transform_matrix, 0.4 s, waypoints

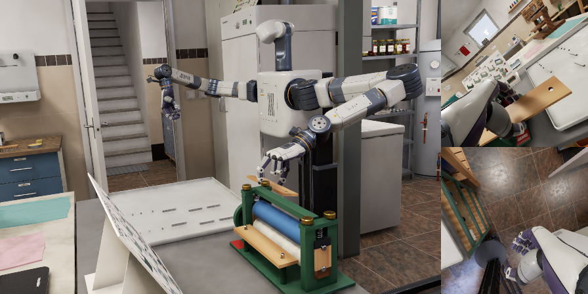R 433 -402 282, -38 66 -64, 31 -56 -77, 37, tips 14 21 124, 21 73 125, 4 73 125, -13 73 122, -27 75 109. L 381 474 147, 35 0 -94, -94 -2 -35, 46, tips 15 -15 125, 24 -76 126, 6 -76 125, -10 -42 56, -22 -42 51. Base. Camera 914 1488 501, -34 -92 -20, -93 36 -6
right matrix: 0.869 0.313 -0.384 0.433 0.495 -0.560 0.664 -0.402 -0.007 -0.767 -0.641 0.282; gripper: 0.037; thumb: 0.014 0.021 0.124; index: 0.021 0.073 0.125; middle: 0.004 0.073 0.125; ring: -0.013 0.073 0.122; little: -0.027 0.075 0.109
left matrix: 0.017 -0.938 0.346 0.381 -1.000 -0.017 0.003 0.474 0.003 -0.346 -0.938 0.147; gripper: 0.046; thumb: 0.015 -0.015 0.125; index: 0.024 -0.076 0.126; middle: 0.006 -0.076 0.125; ring: -0.010 -0.042 0.056; little: -0.022 -0.042 0.051
base: 0.000 0.000 0.000

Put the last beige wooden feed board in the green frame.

right thumb: 0.015 0.020 0.124; index: 0.021 0.072 0.125
left matrix: 0.039 -0.880 0.473 0.379 -0.999 -0.035 0.018 0.643 0.001 -0.474 -0.881 0.147; gripper: 0.031; thumb: 0.016 -0.031 0.122; index: 0.023 -0.067 0.125; middle: 0.006 -0.068 0.124; ring: -0.010 -0.042 0.057; little: -0.021 -0.042 0.050
